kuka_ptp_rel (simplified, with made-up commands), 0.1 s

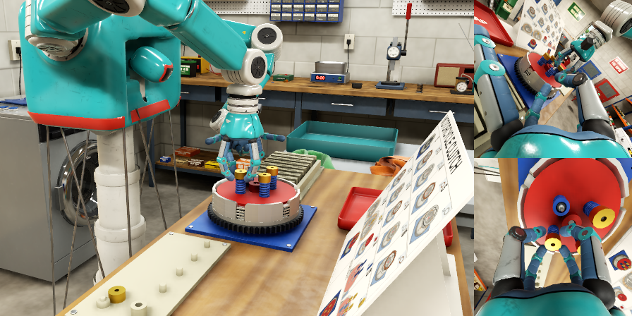R joints 96 58 -107 109 -84 61 -76, 427 -235 959, -1 -1 -100, 78 -63 0, 33, tips 0 -23 123, 23 0 123, 0 23 123, -23 0 123. L joints 84 25 -127 113 -55 -72 -39, 388 -44 979, 52 -85 1, 0 2 100, 12, tips 0 13 123, 96 0 109, 0 -13 123, -93 0 111. Torso joints 508. Base. Camera 657 -1074 1242, -26 92 -28, 96 28 2

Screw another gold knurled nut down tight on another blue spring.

R: PTP_REL {A1 -0.56, A2 0.00, A3 0.77, A4 -0.05, A5 -0.28, A6 0.57, A7 -10.99}
R: GRIP(33.2)
